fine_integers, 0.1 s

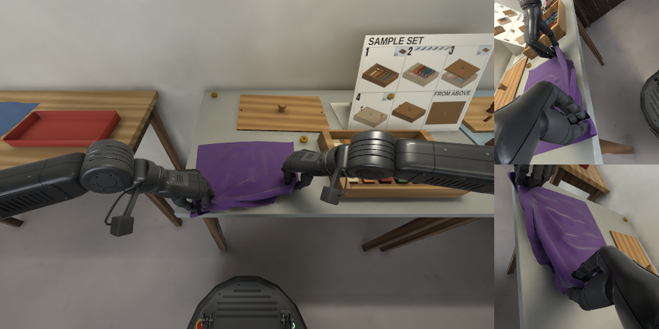R 424 -128 26, 1 1 -100, 64 77 2, 5, tips 15 36 124, 21 56 127, 4 56 126, -13 58 123, -30 60 111. L 356 125 27, 0 -1 -100, -26 97 -1, 6, tips 15 -36 125, 21 -57 127, 4 -58 126, -14 -58 123, -29 -59 111. Base. Head 0 43. Camera 160 0 468, 60 0 -80, 0 -100 0
42444,-12803,2592,10665,29439,199,465,1488,3647,12447,2113,5626,12725,401,5599,12627,-1338,5801,12264,-3016,5986,11080,35554,12502,2671,4082,-31147,210,628,1528,-3634,12483,2103,-5690,12669,384,-5832,12591,-1371,-5802,12265,-2883,-5893,11065,0,0,0,-11,7520

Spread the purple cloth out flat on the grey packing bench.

42435,-12795,3441,10672,29446,201,4126,1524,1809,12458,2074,7530,12672,401,7438,12575,-1249,7173,12179,-2798,7550,10971,35535,12503,3823,4079,-31147,223,4009,1522,-1962,12439,2110,-7501,12566,384,-7374,12567,-1220,-7072,12157,-2833,-7285,10947,8,-20,-2,-39,7518
